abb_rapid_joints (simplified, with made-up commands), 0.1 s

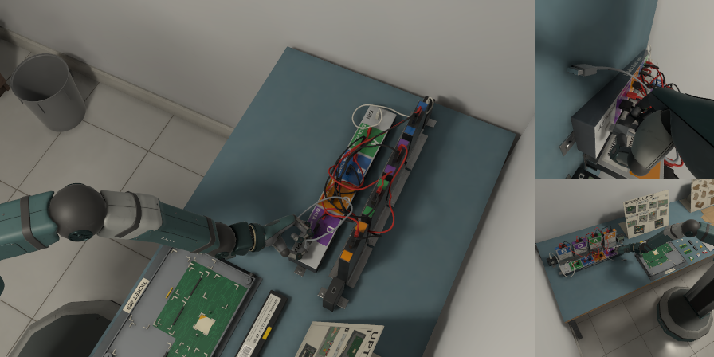R joints 48 80 69 -34 -69, 542 -577 58, 0 -84 -54, 100 0 -1, 4, tips 18 33 107, 18 59 108, 7 45 65. Torso joints 768. Base. Camera 102 -811 1431, 36 27 -89, 47 -88 -7
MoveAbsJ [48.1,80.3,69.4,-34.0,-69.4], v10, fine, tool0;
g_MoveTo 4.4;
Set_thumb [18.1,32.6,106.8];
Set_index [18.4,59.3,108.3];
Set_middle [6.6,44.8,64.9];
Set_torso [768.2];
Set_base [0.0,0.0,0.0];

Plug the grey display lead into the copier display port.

MoveAbsJ [48.1,80.7,69.1,-34.0,-69.4], v20, fine, tool0;
g_MoveTo 0.0;
Set_thumb [18.4,36.9,105.4];
Set_index [19.1,55.2,106.2];
Set_middle [6.6,44.8,65.0];
